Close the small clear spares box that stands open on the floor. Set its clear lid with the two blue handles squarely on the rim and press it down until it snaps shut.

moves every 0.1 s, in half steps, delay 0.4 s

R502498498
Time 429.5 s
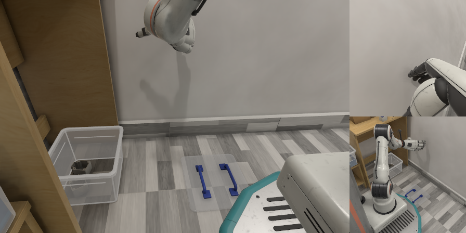C533 R490540442447537576584509554136t521485675i530648677m506649678r482650673l460647646e555446326

hold
R500496500i501500500m501500500r500485502l500497502
Ri503500500m502500500r501441491l502469509
Rm503500500r502417458l509424494
Ri502501500r503434425l510416453
Rr501474440l505453435
Rr501496474l502489452
Rl500500485
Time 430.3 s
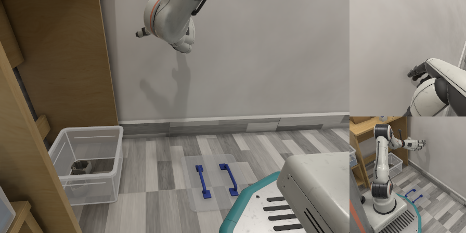C533 R490540442447537576584509554136t521485675i532648677m507649678r483603669l462623654e555446326

Ri501499500r501500495l501500494
R511508493502496498500t500506502i500494501m500494500
R527524486505492494500t500511501i500490500m500488500
R546544478509484491500t500511501i500494499m500488500
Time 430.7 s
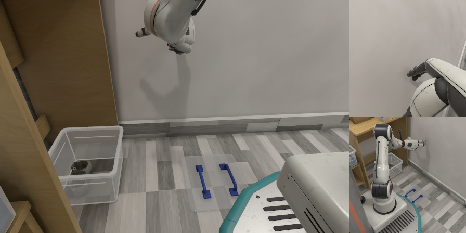C533 R490540442447537576584509554136t521484675i533648677m509649678r485557599l470555589e555446326

R559558471513476487500t500511500i501496498m500488500
R565564468515472485500t500511500i501493499m500488500
R563562469516470483500t500511500i500489500m500488500
R557558473516470483500t500511500i500489500m500488500
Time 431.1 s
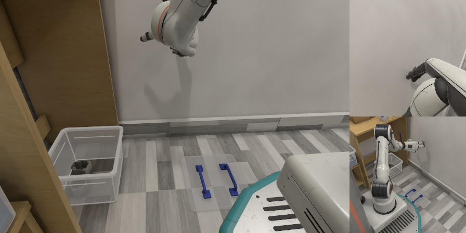C533 R494544440445537575581505558123t522493677i533636680m509640678r486557595l470555585e556446326

R550552474516472483500t500511500i500488500m500488500
R548550476516472483500t500510500i500489500m500488500
R546546478517470485500t500509500i500488500m500488500
R546546480517470485500t500509500i500488500m500488500
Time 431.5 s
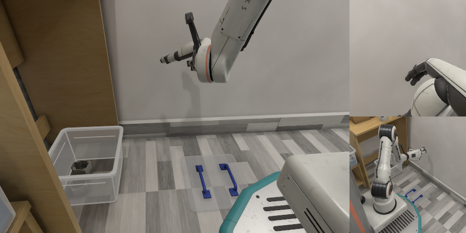C533 R506557433434536566567488574096t522507677i534626678m509624678r486557595l470555585e558448332

R544544480516470483500t500509500i500488500m500488500
R544542482516470483500t500510500i500487500m500489500
R544542484518470483500t500510500i500494500m500495500
R542540484517470485500t500511500i500495500m500497500
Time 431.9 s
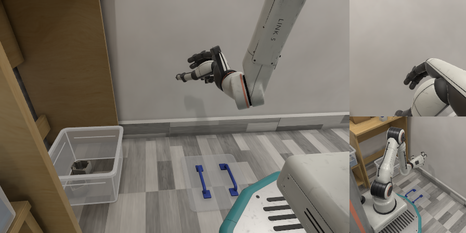C533 R515568428425538554547472584068t522520677i534610678m509608678r486557595l470555585e562455344

R540538483515470485500t500504499i499496499m500496499r500500499l500500499
R539540485516470483500t501516496i499489498m500490497r500500496l500501497
R539540485516470481500t500502500i500499500m500499500r500500499l501500500
R537538485516470481500t500511498i500496499m500497499r500500498l501500499
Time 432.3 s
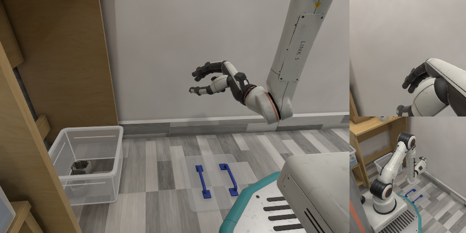C533 R524578423420543542523456587043t522532677i534597678m509596678r486557595l470555585e573465358

R537538485518470483500t499495502i501505501m500505502r500500502l500500502
R537540485518470483500m500504501
R537540487516470481500i500504501
R537540487516470479500
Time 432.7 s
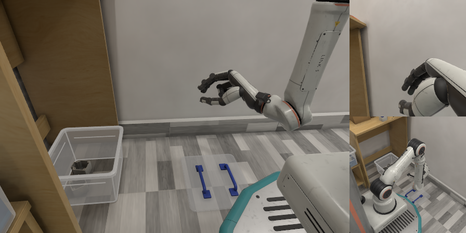C533 R531587418418549529497445584027t522542675i533591677m509591677r486557593l470555583e588473367

R537540487516472481500t500499500
R535540487516472481500
R535542487516470479500
R535542487516470479500
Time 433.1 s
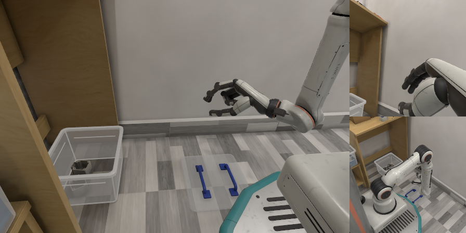C533 R539596414419556517472437573034t521539677i534594678m509595678r486557594l469556585e602480371

R533542487516470481500
R533546485516470481500
R534548483516470481500
R534548481516470481500
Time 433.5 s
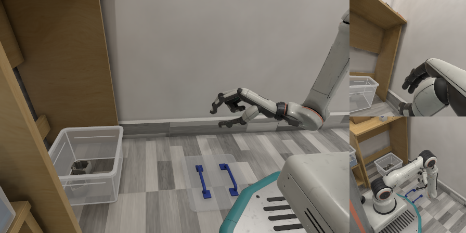C533 R546606410424565507449435556035t521539677i533594678m509595678r486557594l469556585e611486372

R534550483516472479500
R536556481516470479500
R536560479516470481500
R534568477516470481500
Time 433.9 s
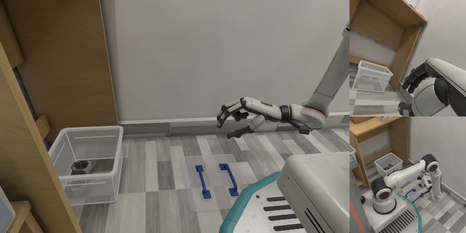C533 R554617406432574499431437535035t521539677i533594678m509595678r486557594l469556585e616491373

R534574477516470479500
R532578481514474481500
R526584482511480485500
R517576485507488491500
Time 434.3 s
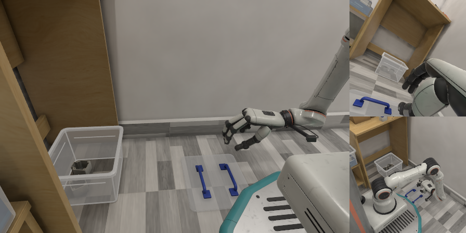C533 R562630401443582495418444510035t521539677i533594678m509595678r486557594l469556585e619497374

R507556493
R502532498
R500512500500500496500
R500500500
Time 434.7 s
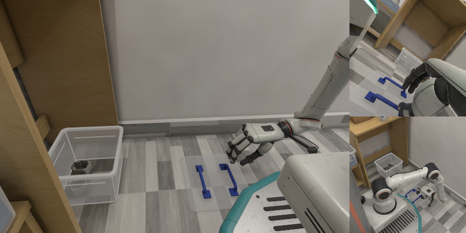C533 R569649396453588494412453490035t521539677i533594678m509595678r486557594l469556585e620508375

hold
hold
hold
hold
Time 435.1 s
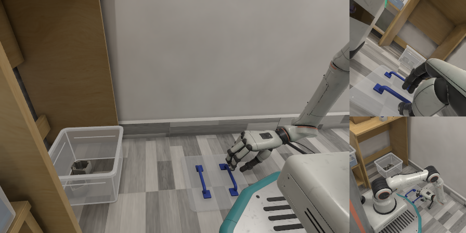C533 R569655396455589494412454489035t521539677i533594678m509595678r486557594l469556585e620516375

R500496502
hold
R500498500
hold
hold
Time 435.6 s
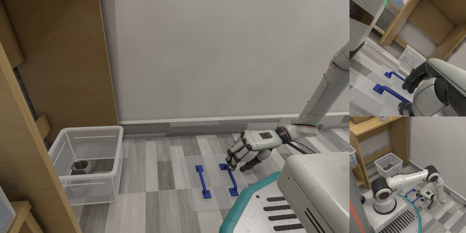C533 R569655395455589494412455489035t521539677i533594678m509595678r486557594l469556585e620515375

R484514499t500504500i500497500m500497500
R468530495t500505500i500495500m500495500
R468536493t500505500i500495500m500495500
R478530498t500504500i500495500m500495500
R486522499t500504500i500495500m500495500
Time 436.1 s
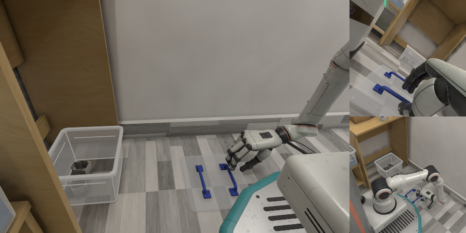C533 R569655396455589494412455489034t521539677i533594678m509595678r486557594l469556585e620515375

R490516499t500504500i500495500m500495500
Rt500504500i500494500m500495500
Rt500498500i500494500m500495500
R498502498i500494500m500495500
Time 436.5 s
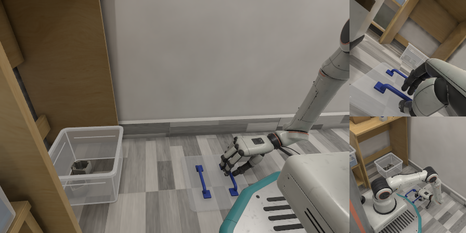C533 R563662395455589494412455489021t521545677i533588678m509588678r486557594l469556585e616521376

Rm500495500
R498502498t499499500i500498499m500499499
Rt501514497i498492497m500494497r500500498l501500498
Rt503528490i497486494m499488493r500500496l501500496
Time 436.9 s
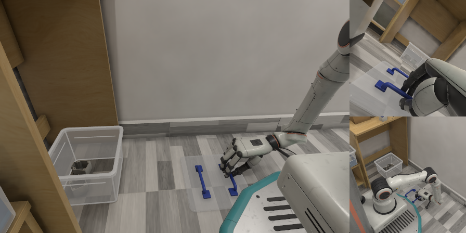C533 R562663395455589494411455489010t522549676i534581679m509582678r486557594l469556585e615523376

Rt504537484i496481492m499483491r500500496
Rr500500496l501501496
Rt504535485i496481492m498483491r500500496l501501496
R500494500r500500496
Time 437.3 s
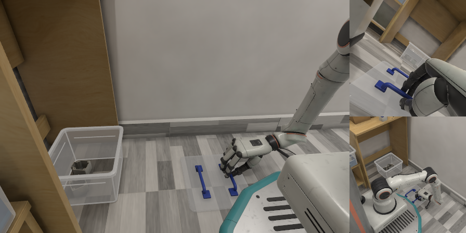C533 R562664395455589494411455489006t522551676i533578678m509579677r486557593l470556584e615523376

R500480500r500501496l500501497
R496460500r500501496l500501497
R486436501
R476418500r499501496l500501497
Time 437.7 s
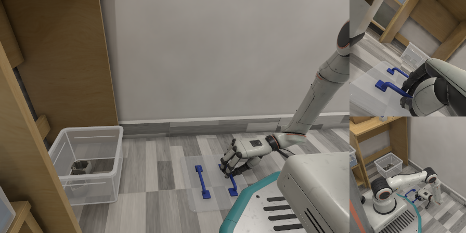C533 R562664395455589494412455489004t522553675i534578678m508579677r486557587l470557578e615523376

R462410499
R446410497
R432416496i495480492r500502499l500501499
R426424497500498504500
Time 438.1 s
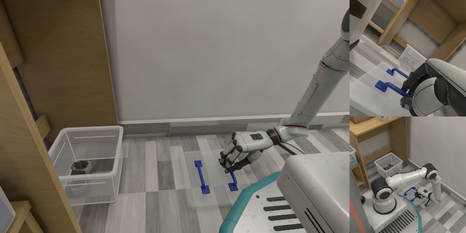C533 R560654395455589495411455489004t521553675i534578678m507579677r486558583l470558575e614515376

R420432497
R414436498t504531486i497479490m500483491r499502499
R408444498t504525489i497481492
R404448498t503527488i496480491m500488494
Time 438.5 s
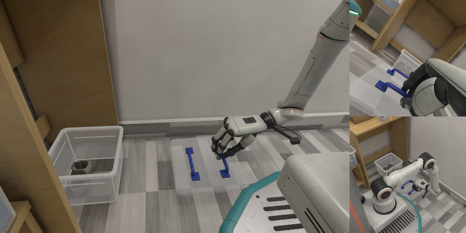C533 R548635394456590495411456489004t521553675i533578678m507579677r486559580l469559572e605495375

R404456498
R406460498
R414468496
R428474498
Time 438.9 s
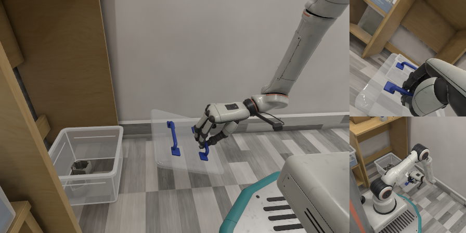C533 R528622394456590494411456488000t523558673i533576677m508574675r485561579l469560572e592483372

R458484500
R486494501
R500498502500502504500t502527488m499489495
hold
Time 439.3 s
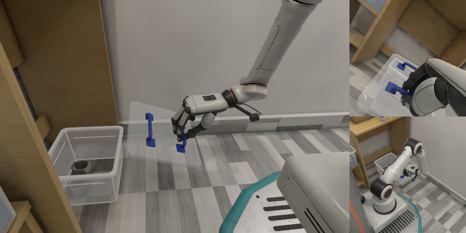C533 R509615393456590494411456488000t522558673i533576677m508574675r485561579l469560572e579477367

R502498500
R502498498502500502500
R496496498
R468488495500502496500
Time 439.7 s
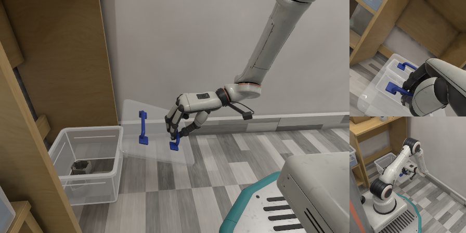C533 R505614393455589494412455489000t522558673i533575677m508574675r485561579l469560572e576477366

R437482490499502488500
R411476486500502482500
R395474485500504482500
R391478482500504480500
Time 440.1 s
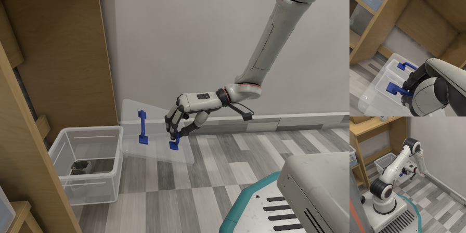C533 R504614393455589494412454489000t521558673i533575677m508575676r485561579l469560572e576477366

R389482482500504480500
R387486482502504480500
R387488484502504480500
R387496482502504478500
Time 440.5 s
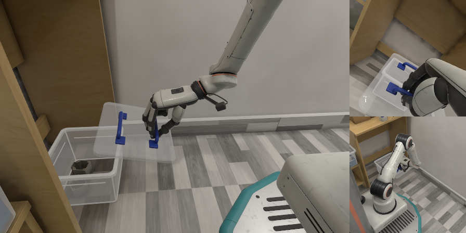C533 R485610389467594493406467492000t521558673i533575677m508575676r485561579l469560572e564471358

R391504484502506480500
R401516489501504488500
R418526497
R446532499
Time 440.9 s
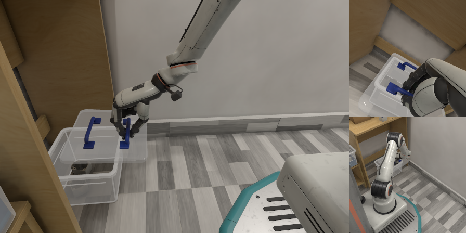C533 R461609385485599493401484494000t521558673i533575677m508575676r485561579l469560572e550471349

R472528502
R488516501
R498504502
hold
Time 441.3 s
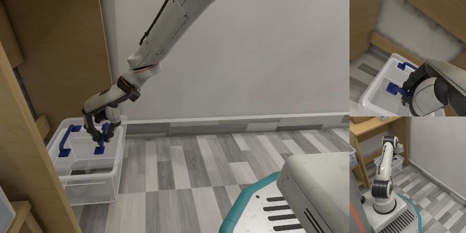C533 R442614383495600492400494496000t521558673i533575677m508575676r485561579l469560572e538481344

hold
R498510496502500504500
R497520494i495480491
R499524492
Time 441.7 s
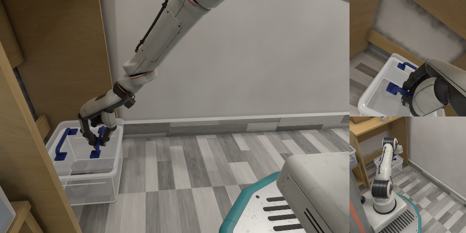C533 R440617383493600493400493496000t521558673i533575677m508575676r485561579l469560572e535486344

R500516498500500502500
R500512500
R500508500
R500504500
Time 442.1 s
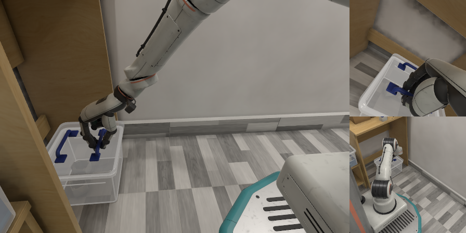C533 R439621382492599493400492496000t521558673i532576677m507574676r485561579l469560572e535488345

R500506500500500500500
R500510500500500498500
R502516498502502496500
R502524498503500494500
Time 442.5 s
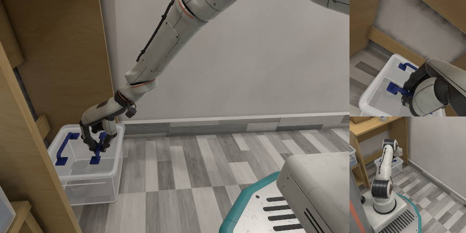C533 R439624382492599493400491496000t521559673i531576677m507574676r485561579l469560572e534491345

R502530498503500492500t505529487i498483493m500487493
R504538498503500492500
R506544497503500492500
R506546497
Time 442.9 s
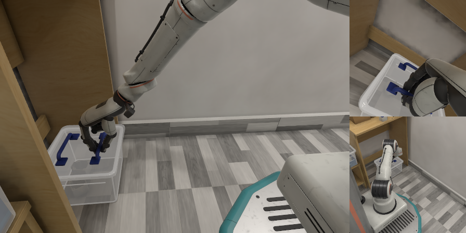C533 R439624382493600493400493497000t521558673i531575677m507574676r485561579l469560572e534491345

R507544495
R508536497
R506526497
R506516497
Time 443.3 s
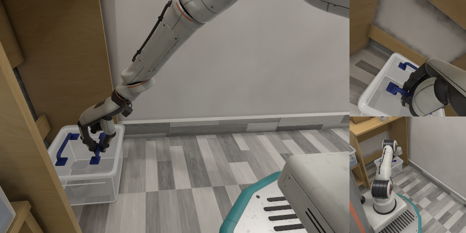C533 R439624382495600493400495496000t522557674i532574677m508573675r485561579l469560572e533493345

R504506496
R504496496
R504488498
R502488498
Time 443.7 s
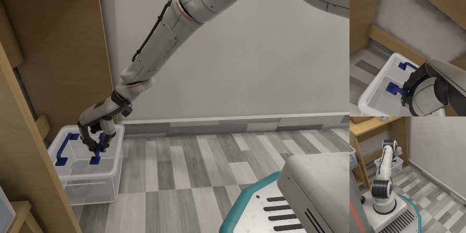C533 R439624382495600493400495496000t522557674i532574677m508573675r485561579l469560572e533492345

hold
hold
hold
hold
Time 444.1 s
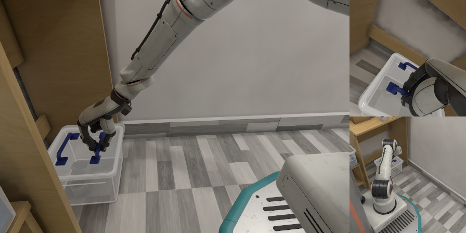C533 R439623382497600493400497496000t522557674i532575677m508573676r485561579l469560572e533491344

hold
R502498498
hold
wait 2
R502486500500498500500
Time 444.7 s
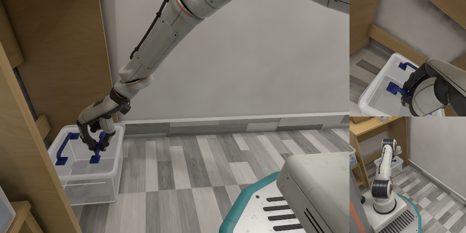C533 R439623382498600494400497496000t522557674i531575677m508573676r485561579l469560572e533490344

R502476500500494502500
R502472502500494504500
R502478500498496504500
R502486502498498502500
R500492500500498500500
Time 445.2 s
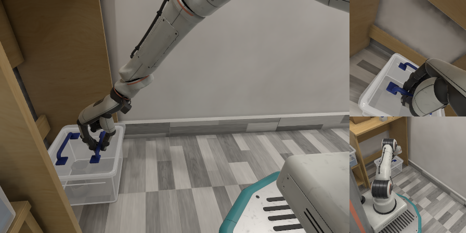C533 R439621382497600493400497495000t522557674i531575677m508573676r485561579l469560572e534490344

R500496500
hold
hold
hold
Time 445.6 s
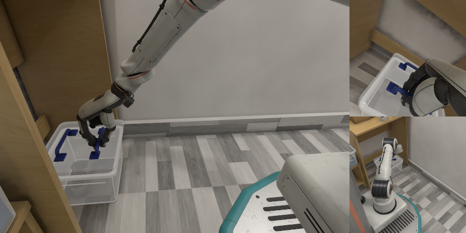C533 R440618382496600492400495492000t522557674i531575677m508573676r485561579l469560572e535488344

hold
R500496502
hold
R500496500
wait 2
R500508498500500502500
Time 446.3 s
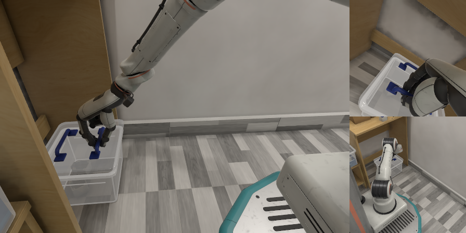C533 R439618382496600492400496492000t522557674i531575677m508573676r485561579l469560572e535488344

R500520496
R500524496500500504500
R500518498
R500510500
R500506500502500502500
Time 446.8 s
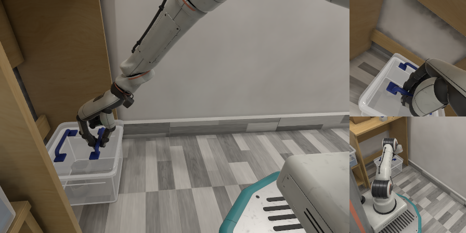C533 R439619382496600492400495492000t522557674i531575677m508573676r485561579l469560572e535488344

R500506500
R502508498500500500500
R502512498500500498500
R502520498500500496500
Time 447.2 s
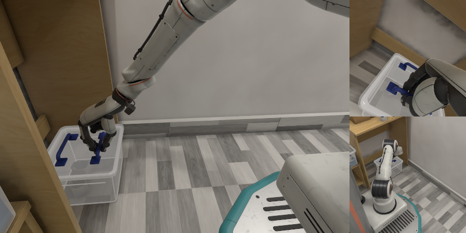C533 R439623382494600492401494492000t522557674i531575677m508573676r485561579l469560572e534492345

R502526498500500496500
R502532498503500494500
R504540496503500494500
R504548496501500494500
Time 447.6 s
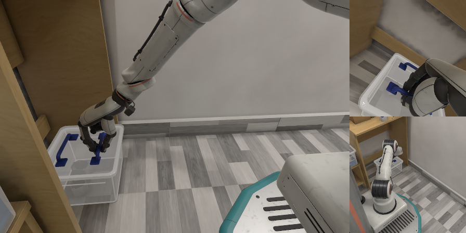C533 R439624382495600493401494492000t522557674i531575677m508573676r485561579l469560572e534492345

hold
R506550497
hold
hold
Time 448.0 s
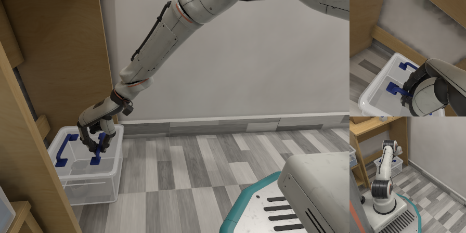C533 R439624382497600493400496492000t522556674i532574677m508572675r485561579l469560572e533493345

R506538497
R506528497
R506518497
R504506496
R504496498
R502488498
